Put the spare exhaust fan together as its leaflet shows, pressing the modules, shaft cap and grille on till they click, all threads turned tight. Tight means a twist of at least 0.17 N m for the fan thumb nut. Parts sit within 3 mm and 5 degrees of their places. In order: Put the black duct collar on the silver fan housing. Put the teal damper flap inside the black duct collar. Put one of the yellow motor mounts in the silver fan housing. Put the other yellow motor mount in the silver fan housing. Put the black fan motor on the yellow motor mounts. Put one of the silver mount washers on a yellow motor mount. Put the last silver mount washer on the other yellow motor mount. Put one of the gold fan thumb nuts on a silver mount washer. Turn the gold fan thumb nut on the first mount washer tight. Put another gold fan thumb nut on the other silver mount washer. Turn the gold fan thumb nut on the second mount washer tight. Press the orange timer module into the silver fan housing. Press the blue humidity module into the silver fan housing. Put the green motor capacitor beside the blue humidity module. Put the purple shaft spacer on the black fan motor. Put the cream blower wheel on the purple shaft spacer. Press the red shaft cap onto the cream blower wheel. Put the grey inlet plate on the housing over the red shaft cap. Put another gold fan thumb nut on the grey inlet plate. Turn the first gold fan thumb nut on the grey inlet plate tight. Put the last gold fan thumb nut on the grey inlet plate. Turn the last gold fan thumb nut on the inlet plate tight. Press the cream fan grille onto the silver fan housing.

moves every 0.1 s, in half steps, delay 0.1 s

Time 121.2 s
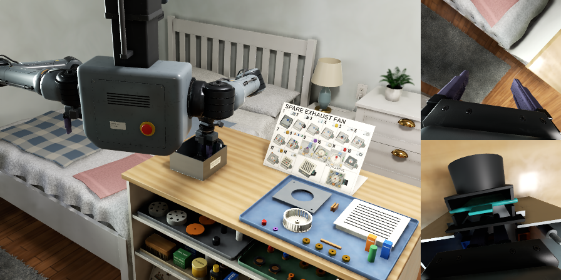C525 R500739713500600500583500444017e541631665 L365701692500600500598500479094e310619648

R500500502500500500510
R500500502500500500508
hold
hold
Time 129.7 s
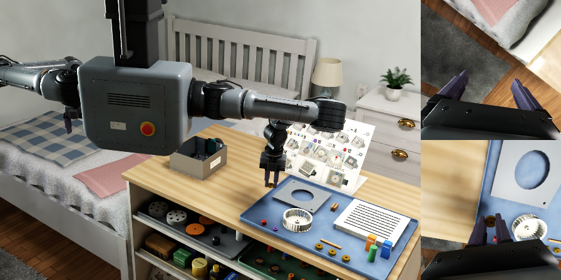C525 R561720626500600500597500477022e590621563 L365701692500600500598500479094e310619648

R429484578
R424484574500498500500
R418484569e493504632
R414484565e480498633
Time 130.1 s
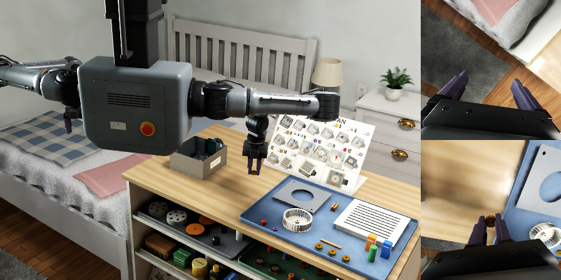C525 R545717643500600500597500478022e593624590 L365701692500600500598500479094e310619648

R412484563e468488634
R408484561e456466638
R410484563500498500500e443452631
R412484563e433460618
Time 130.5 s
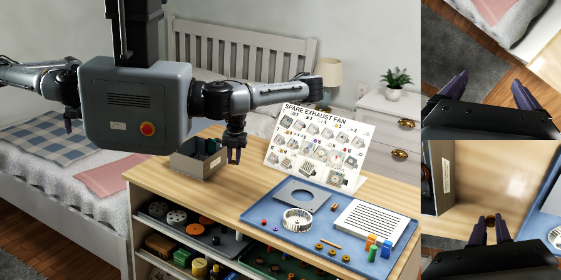C525 R523713659500600500598500478022e583618628 L365701692500600500598500479094e310619648

R410484561e426460606
R408486561500498502500e421470594
R410490563e421482582
R410494561
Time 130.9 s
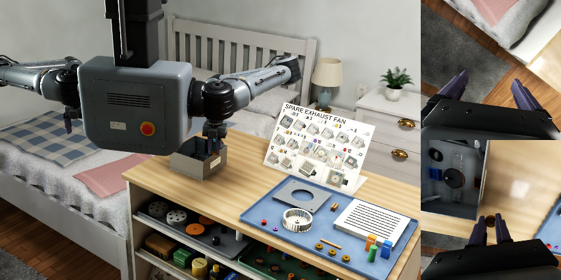C525 R506710671500600499598500479022e570612645 L365701692500600500598500479094e310619648

R412498561502498500500
R421508554
R435522544
R456542530
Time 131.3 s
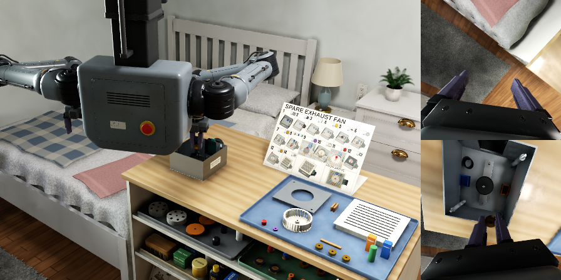C525 R488711684500600500598500480022e552613660 L365701692500600500598500479094e310618648

R477558517
R492572506
R498574502
R500562500
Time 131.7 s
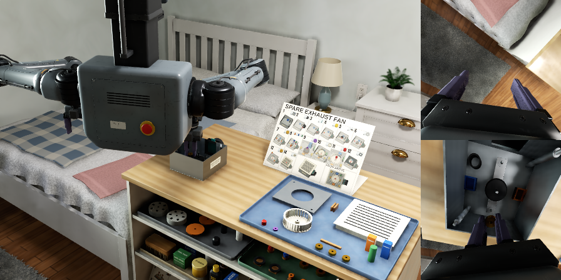C525 R483725688500600500598500480022e544621665 L365701692500600500598500479094e310618648

R500544500
R502524500
hold
hold
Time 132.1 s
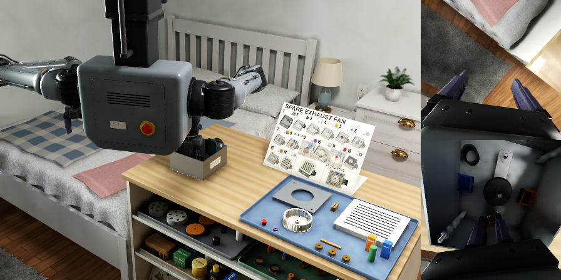C525 R483733688500600500598500480022e543628665 L365701692500600500598500479094e310618648

R500500500
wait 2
R500502500
R500504500
R500508498
R500508498
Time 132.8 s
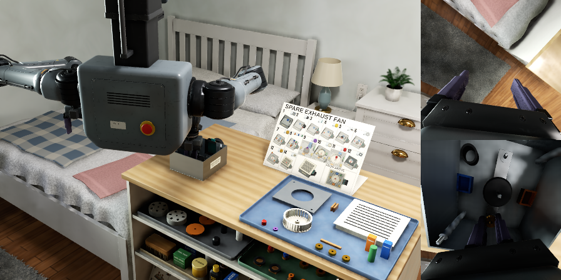C525 R483733688500600500598500480022e543628665 L365701692500600500598500479094e310618648

R500508500
R500506500
R500506500
R500504500
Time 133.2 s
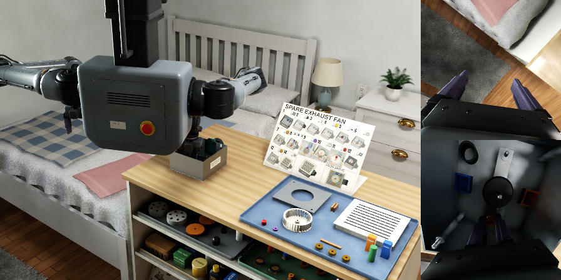C525 R483735687500600500598500480022e543629665 L365701692500600500598500479094e310618648

R500502500
hold
hold
R500502500498500500500
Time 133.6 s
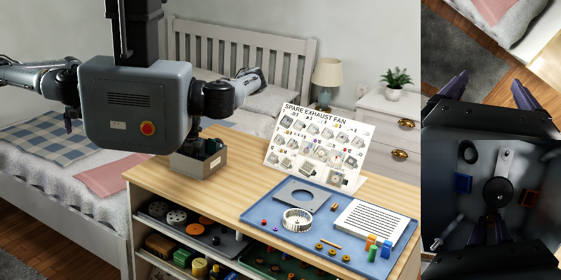C525 R483736687500600500598500480022e542630665 L365701692500600500598500479094e310618648

R500504500496500502500
R500504500494500504500
R500504500494500504500
hold
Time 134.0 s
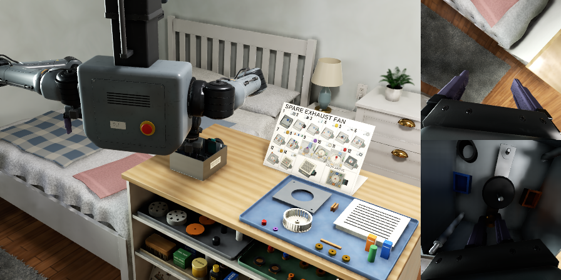C525 R483736687498600496598501480022e542630665 L365701692500600500598500479094e310618648

R500502500
hold
hold
R500502500498544500500
R500500500498588498500
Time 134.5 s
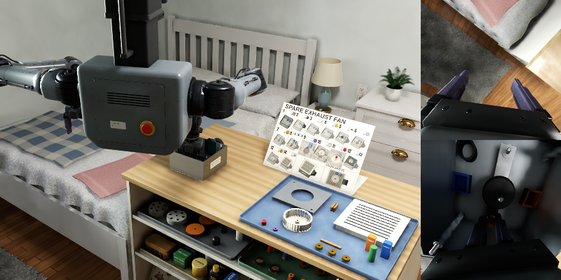C525 R483736687498600496595501468022e543631664 L365701692500600500598500479094e310618648

R500502498498602498500
R498502500496604496500
R498502500496604496500
R498502500496604496500e502522494
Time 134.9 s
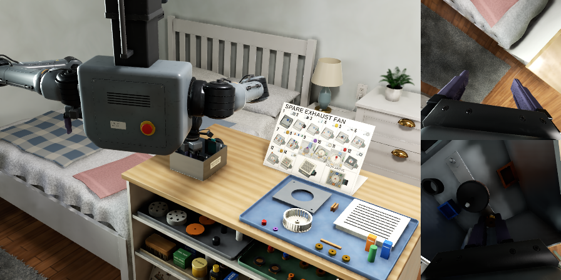C525 R483737687498600496552498415022e545637662 L365701692500600500598500479094e310618648

R498502500496602498500
R498502500496602498500e500502500
R498502500496604496500
R498502502494604496500e494496504
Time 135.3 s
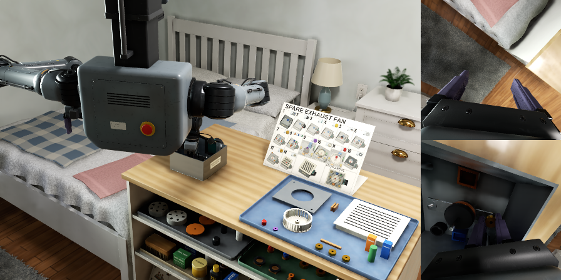C525 R483737687497600497477497403022e546640661 L365701692500600500598500479094e310619648

R498502502496602498500e494498504
R498502502496602498500e498498502
R498502502496604498500e500500500
R500502502496596498500
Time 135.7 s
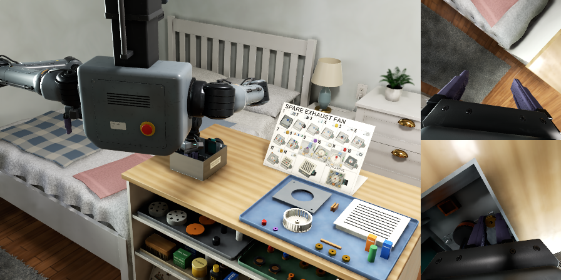C525 R483737687497600496415496448022e546640661 L365701692500600500598500479094e310619648

R500502502498560498500
hold
hold
R500500502500500500500
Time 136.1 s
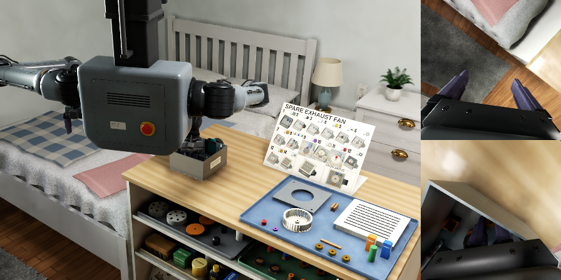C525 R483737687497600496402497481022e546641661 L365701692500600500598500479094e310619648

hold
R500502502500500500510
R500502502500498500505
hold
hold
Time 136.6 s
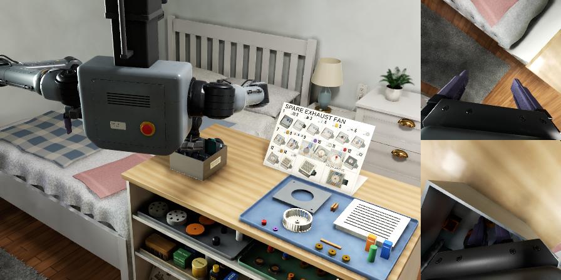C525 R483737687497600496402497482023e546641661 L365701692500600500598500479094e310619648

R498498498
R500488500500500500500
R502480502
R502486502
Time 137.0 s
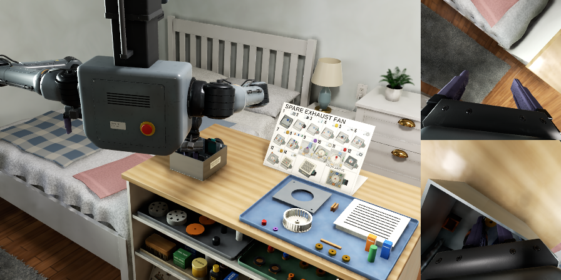C525 R483736687497600496402497482027e546641661 L365701692500600500598500479094e310619648

R500496502500492500500
R500500502502456502500
R500500502502418502500e498474508
R502500500502402502500
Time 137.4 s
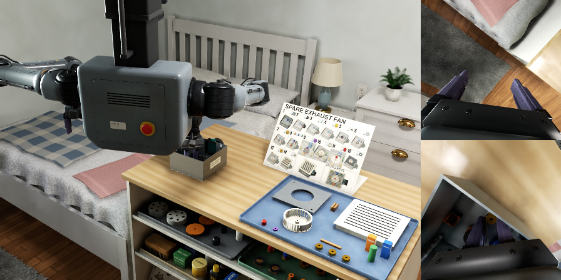C525 R483734688497600496405496468027e547639661 L365701692500600500598500479094e310619648

R500498500502398504500
R500500498502396504500
R500500500504396504500e491470510
R500500500504398504500
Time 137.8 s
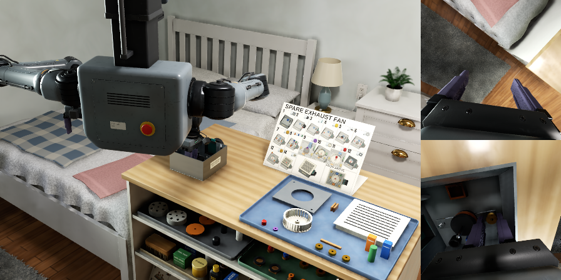C525 R483734687497600496464495407027e545632663 L365701692500600500598500479094e310619648

R500498502502398504500
R500500500502398502500
R500500500504396502500e485468509
R500500498504396504500
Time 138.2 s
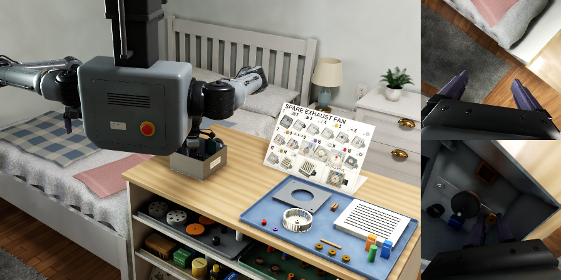C525 R483734688498600496531497405027e543628665 L365701692500600500598500479094e310619648

R500500500502398504500
R500500500502398504500
R500500500502398504500e483468509
R500500500504398504500
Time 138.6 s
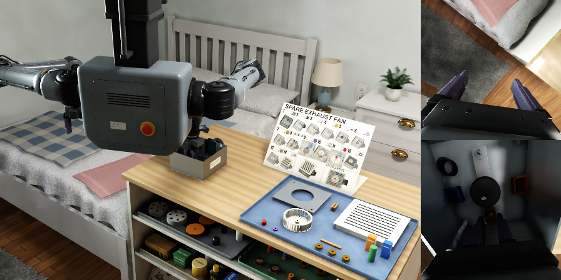C525 R483734688497600496593501463027e539620667 L365701692500600500598500479094e310619648

R500500500504396504500
R500500500504396504500e488480503
R500498502502398504500e494490502
R500500500502398502500e502504500
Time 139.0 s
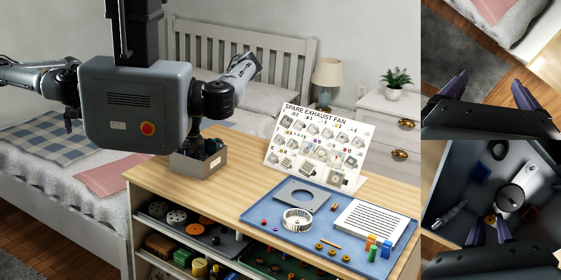C525 R483734688497600496591504541027e536615668 L365701692500600500598500479094e310619648

R500500502504398502500
R500500500504398504500e498498500
R500498500502398504500e504500498
R500500498502398504500e502504498 Le500496500
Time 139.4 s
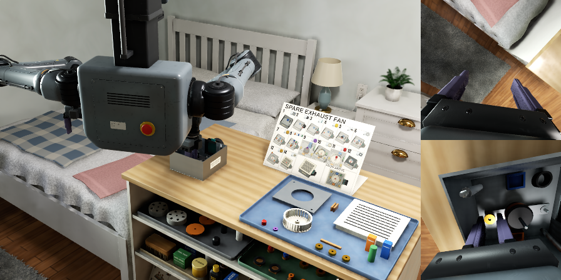C525 R483734688498600497545504589027e536615668 L365701692500600500598500479094e310619648

R500500500502404504500e500500500
R498502500502440502500e502506500
R498506498e510516499
R498510496500498500500e508520498
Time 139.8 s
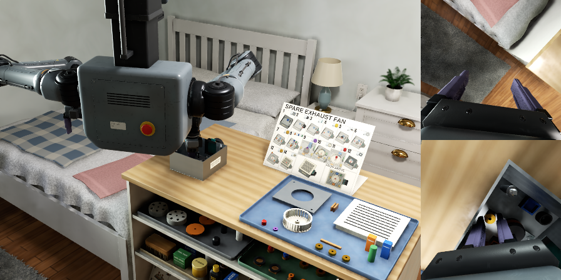C525 R483734688497600497481503598027e537617668 L365701692500600500598500479094e310618648

R500514498e500516500
R500510502e498506502
hold
hold
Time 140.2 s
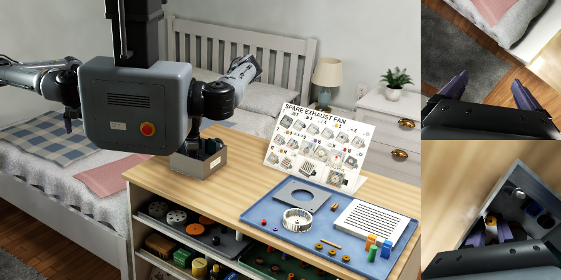C525 R483736687498600496481503598027e537619668 L365701692500600500598500479094e310618648

R500500498500500500473
hold
hold
hold
